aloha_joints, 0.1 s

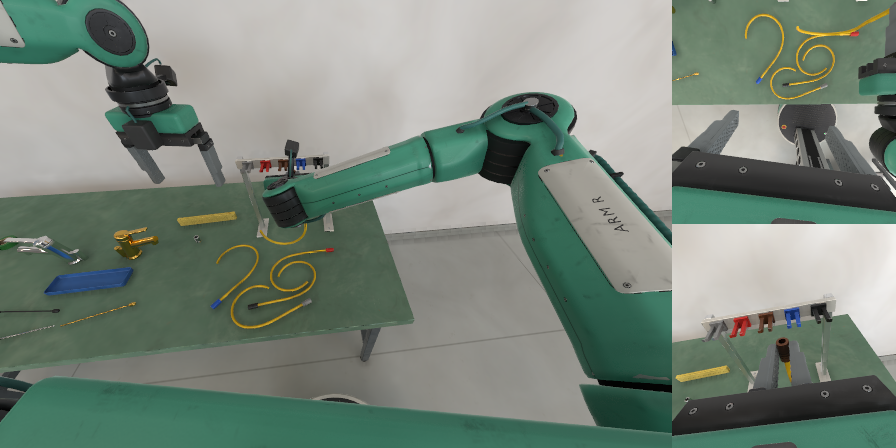R joints 103 0 -108 100 -153 79 -72, 637 161 1141, 92 19 -34, 20 -98 0, 14. L joints -19 132 33 115 129 -80 41, 468 311 1244, 0 0 -100, 0 -100 0, 110. Torso joints 691. Camera 136 9 1483, 69 5 -72, 7 -100 0
[-0.336, 2.312, 0.576, 2.012, 2.252, -1.390, 0.719, 1.00, 1.804, -0.004, -1.891, 1.752, -2.664, 1.376, -1.261, 0.13, 0.691]

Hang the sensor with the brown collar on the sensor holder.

[-0.336, 2.313, 0.577, 2.013, 2.253, -1.390, 0.720, 1.00, 1.784, -0.074, -1.909, 1.650, -2.720, 1.370, -1.243, 0.00, 0.691]
